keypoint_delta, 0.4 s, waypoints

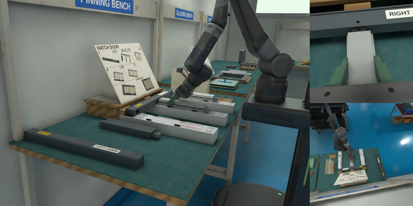R 99 350 1263, -59 75 29, 44 0 90, 45. Base. Camera 1202, 1 28 96, 100 -4 0

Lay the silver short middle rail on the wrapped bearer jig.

R488500505504500511496500493 B500500500
